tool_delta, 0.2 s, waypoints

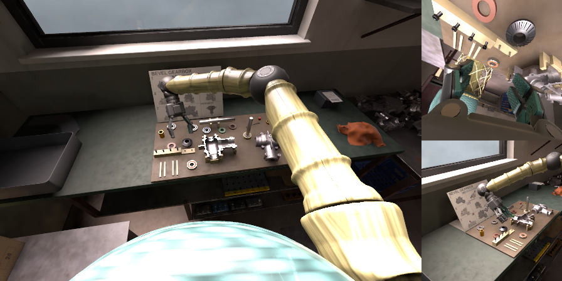R -141 604 575, 24 71 -66, 91 8 42, 79. Base. Head -2 49. Camera 739, 0 75 66, 100 0 0

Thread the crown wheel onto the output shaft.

R529517515520489524497 B500500500
